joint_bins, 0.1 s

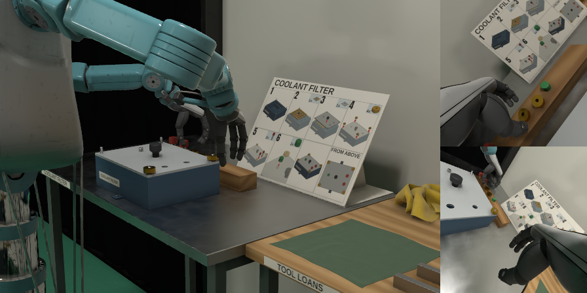R joints 42 72 -64 120 47 -44 32, 416 -284 147, 0 0 -100, 91 41 0, 49, tips 16 15 124, 23 79 125, 6 79 125. L joints 47 15 -53 73 21 -61 36, 578 91 91, 1 0 -100, -98 18 -1, 44, tips 15 -18 124, 24 -76 125, 6 -76 125. Torso joints 418. Base. Camera -445 -1349 511, 60 76 -24, 79 -62 0

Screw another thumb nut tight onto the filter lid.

128 128 128 128 128 128 128 129 128 128 128 128 128 128 128 128 128 127 127 128 124 127 132 128 115 128 128 128 128 128 128 128 128 128 128 128 128 128
